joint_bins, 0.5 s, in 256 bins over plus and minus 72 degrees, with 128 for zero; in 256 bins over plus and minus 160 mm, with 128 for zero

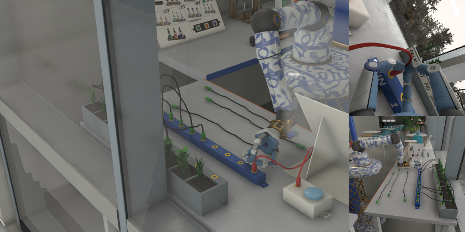R joints -10 73 23 105 0 -79 38, 632 291 72, 93 34 -13, 36 -79 50, 3, tips 0 -13 133, 1 4 134, -10 7 132. Torso joints 576. Base. Camera 1644 1354 1013, -50 -73 -47, -81 59 -5

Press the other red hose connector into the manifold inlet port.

128 131 127 127 127 127 128 0 128 128 128 128 128 128 128 128 128 128 128 128 128
